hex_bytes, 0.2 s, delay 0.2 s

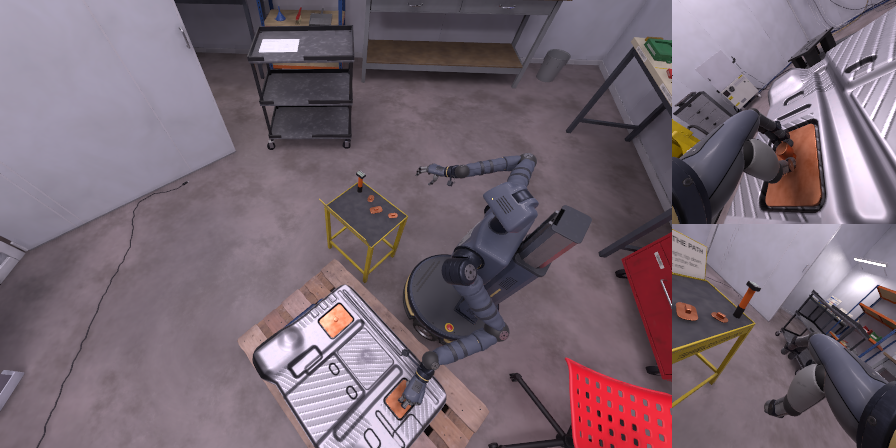R 498 1247 1136, -36 91 19, -78 -41 48, 78, tips 15 0 124, 23 93 126, 6 93 125, -10 40 66, -22 39 60. L 265 1437 36, -22 93 -28, 50 36 79, 15, tips 15 -29 124, 23 -58 125, 6 -60 125, -10 -43 55, -22 -42 51. Base. Camera 1902, -1 84 55, 100 2 0

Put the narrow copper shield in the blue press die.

80080080080080080030F8008008008008008008008008008008008008008008008017F87EB800800800CAA7FB8428088007D18098007D3808800800800800800800800800800
